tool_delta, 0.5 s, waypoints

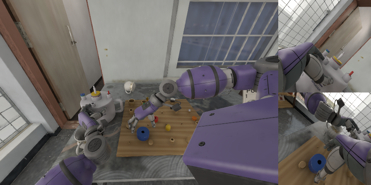R 20 374 304, 0 100 0, -98 0 -20, 90, tips 14 -6 125, 24 100 126, 7 99 125, -10 40 66. L -216 310 375, 8 13 99, 98 19 -10, 41, tips 15 -8 125, 15 -86 125, 6 -44 75, -10 -40 66. Base. Head -48 31. Camera 443, 0 51 86, 100 0 0

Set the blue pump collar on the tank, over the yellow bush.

R501501508500500499495t501503500i500496500m500495500r500500499 L498500500500500499499t500500500i499502500m500500500r500500500 B500500500 E500500
